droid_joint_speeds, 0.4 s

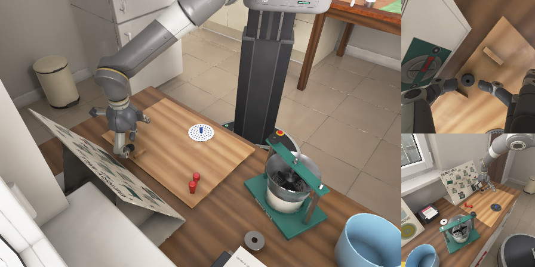R joints 13 89 -48 66 52 62 87, 570 -414 770, 0 -1 -100, -100 -9 0, 40, tips 0 -33 158, 30 123 158, 0 30 160, -30 124 157. Torso joints 901. Base. Camera 1193 -23 1461, -72 -16 -68, -22 98 -1

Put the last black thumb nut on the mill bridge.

[0.02, 0.06, 0.01, -0.07, 0.02, -0.03, 0.03, 0.74, 0.000, 0.000, 0.000, 0.000, 0.000, 0.000, 0.000, 0.000, 0.000, 0.000, 0.000, 0.000, 0.000, 0.000, 0.000, 0.000]
